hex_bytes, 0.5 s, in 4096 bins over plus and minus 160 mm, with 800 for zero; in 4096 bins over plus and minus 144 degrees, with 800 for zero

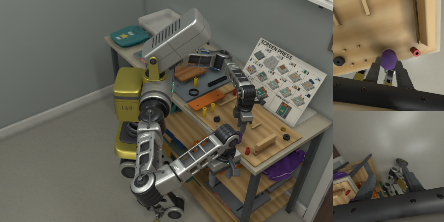R 179 995 767, 0 100 0, -87 0 -50, 60. L 333 1148 1173, -1 100 0, 11 0 -99, 32. Base. Camera 2051, 0 66 75, 100 1 0

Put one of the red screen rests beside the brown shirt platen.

80080080080080080074E8F9B6F8E7800800856B50800800800
